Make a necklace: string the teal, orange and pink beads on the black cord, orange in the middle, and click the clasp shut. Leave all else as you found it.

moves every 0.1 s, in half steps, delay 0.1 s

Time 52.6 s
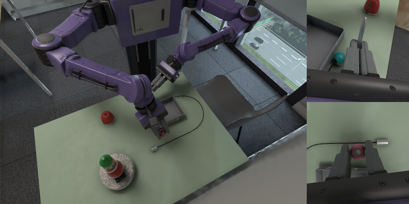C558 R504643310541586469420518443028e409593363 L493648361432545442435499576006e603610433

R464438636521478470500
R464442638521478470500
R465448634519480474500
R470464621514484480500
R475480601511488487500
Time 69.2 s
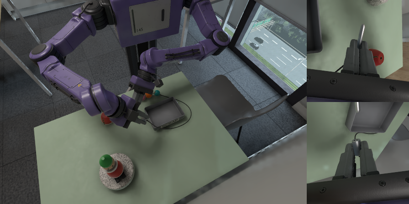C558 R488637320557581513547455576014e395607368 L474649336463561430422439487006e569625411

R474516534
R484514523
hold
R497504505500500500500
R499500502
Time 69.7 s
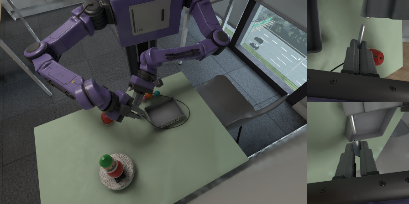C558 R484639326561578512549450571014e387609373 L474649336463561430422439487006e569625411

hold
hold
hold
hold
hold
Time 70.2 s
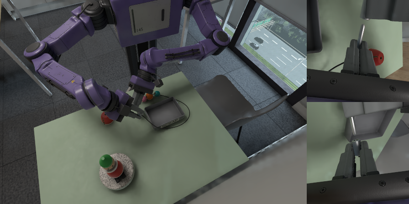C558 R483639326561578512550450571014e387609374 L474649336463561430422439487006e569625411

hold
hold
hold
hold
R500502504
R498504508
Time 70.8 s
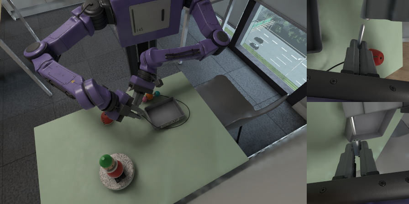C558 R484639326561578512550450571014e387609374 L474649336463561430422439487006e569625411

R497504510
R496504509
R496504509
R496504509
R494506508
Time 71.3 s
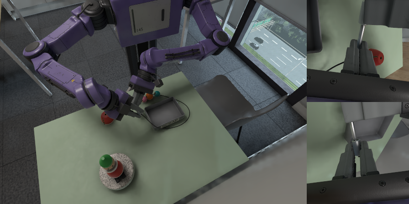C558 R483640328561578512550450571014e386609375 L474649336463561430422439487006e569625411

R493506510
R493508510
R492508512 L500498500
R492508512
R491508513
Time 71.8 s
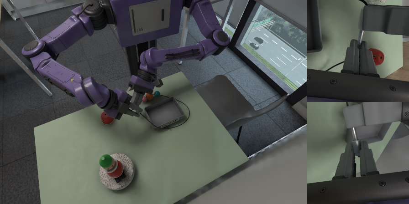C558 R482641329562578511550450571014e384609376 L474649337463562430422439487006e569625411

R493508514
R494510513
R496508509
hold
hold
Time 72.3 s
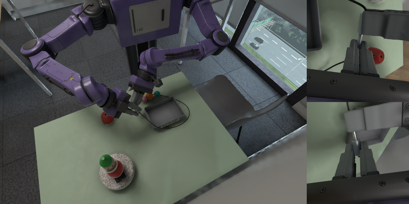C558 R480642330562578511550451571014e382609378 L473649337463562431422439487006e569625411

hold
R501502503
R504498500
R506498496
R506496496
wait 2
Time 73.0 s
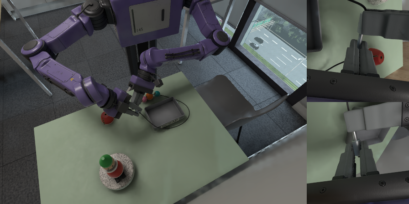C558 R481642330561578512550450571014e383609377 L474649337463562430422439487006e569625411

hold
R501500498
hold
R503498499
R503498499
hold
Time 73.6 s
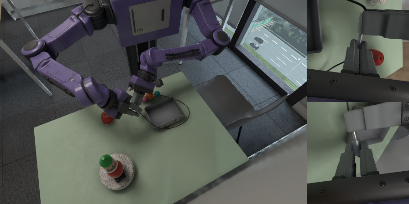C558 R481642330561578512550450571014e383609376 L474648336464561430422439487006e569625411

hold
L499500502500502500539
hold
hold
R500500500
L501498503
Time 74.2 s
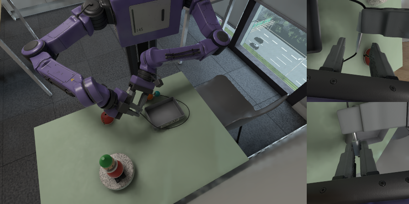C558 R482641329561578512550450571014e384609376 L474648336463561430422439488045e569625411

L509486518
L518472536
L538456559509500495500
R500500500 L552448575518498491500
R499506497500502509500 L563452580529500485500
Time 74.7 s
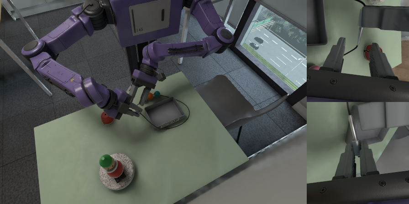C558 R481642329561578512549450571014e384609376 L478644342464563431421440486045e573623412

R497516492503504517500 L565464576536500482500
R496524485506506529500 L565472572541500480500
R497532479507506537500 L565476567544500479500
R496536476508508544500 L560478560541500480500
R495536478508508544500 L551482551535500484500
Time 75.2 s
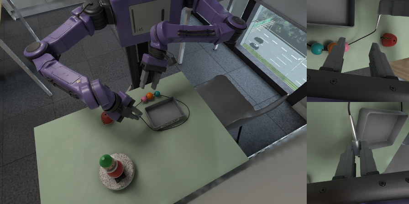C558 R481646327549586513559457568014e388608373 L490637357473581449415455473045e582610414

R494536477507508546500 L538486541527500486500
R493534479507508546500 L528490529520500490500e504480502
R493534479507510546500 L518494518
R493534479507510546500 L509496509
R494542479508508544500
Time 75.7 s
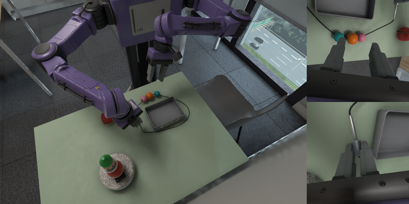C558 R480653323521596517574473562014e400604366 L497634363480590462412466467045e584604415

R494548479507508539500
R496548485504506529500
R497540492
R498530499
R497520501
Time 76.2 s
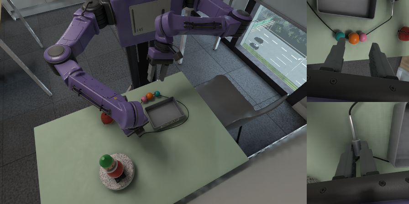C558 R479662319500598520580488558014e413603361 L498634364480590462412467467045e584603415

hold
R500504500
hold
hold
R502500501500500500520
hold
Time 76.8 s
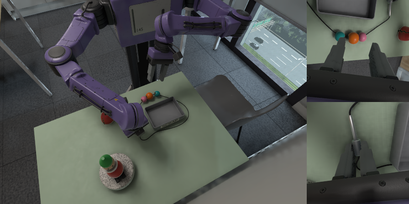C558 R479664319500598520581488558014e413604361 L497634364480590462412467467045e584603415

hold
R500500500
R500496500
R500474500
R498446504
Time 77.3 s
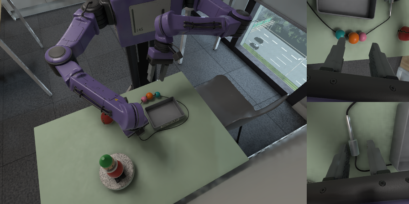C558 R479664319500598520581488558034e413604361 L497634364480590462412467467045e584603415

R491412518
R484392537
R479392548
R478408549
R482430542
